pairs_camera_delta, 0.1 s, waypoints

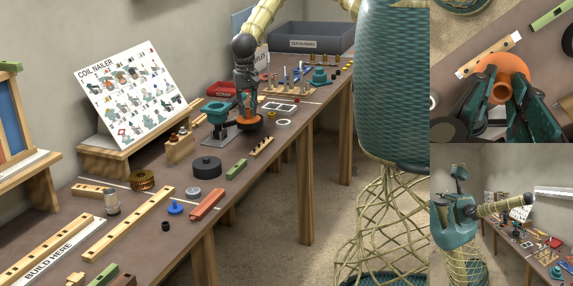R 117 -118 1858, 9 91 41, -98 15 -13, 24. Base. Camera 845, -9 -90 -42

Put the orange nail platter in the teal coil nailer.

position x=+23 y=-39 z=+65 rotation rx=-0.1 ry=-5.3 rz=-2.8 grip=-6 | base forward=+0 left=+0 turn_left=+0.0
